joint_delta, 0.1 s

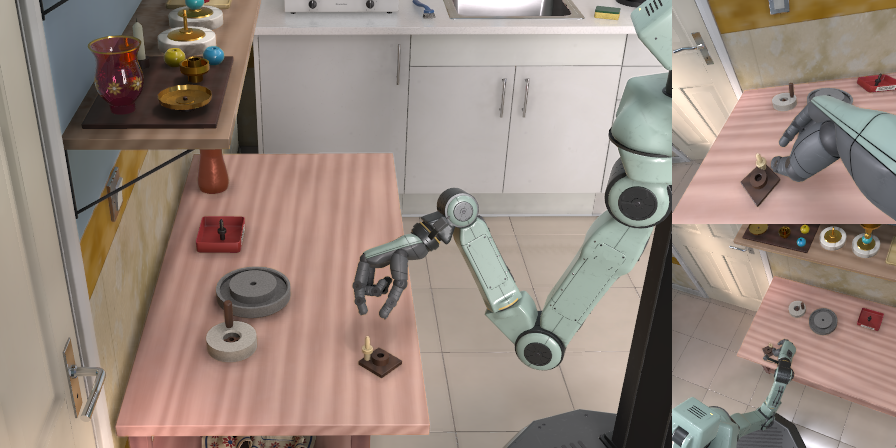R joints 40 14 137 36 -104 35, 535 -157 92, 40 53 -75, 80 -59 0, 10, tips 20 35 149, 21 77 150, 8 53 90, -13 48 80. Torso joints 321. Camera 1084 1207 1152, -28 -81 -51, -95 33 0

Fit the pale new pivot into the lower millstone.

R499500500503499498500t500500500i500500500m500500501r500500500
